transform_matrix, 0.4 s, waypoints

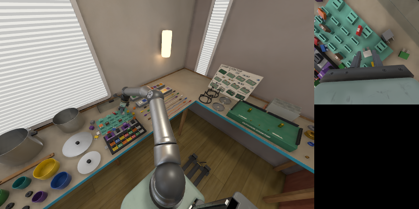R 731 -94 54, 16 32 -93, 75 -65 -9, 33. Base. Camera -4 97 773, 56 -47 -68, -65 -76 0
matrix: 0.636 0.755 0.163 0.731 0.689 -0.650 0.321 -0.094 0.348 -0.092 -0.933 0.054; gripper: 0.033
base: 0.000 0.000 0.000

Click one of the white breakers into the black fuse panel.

matrix: 0.357 0.893 0.274 0.727 0.697 -0.450 0.559 -0.099 0.622 -0.009 -0.783 0.046
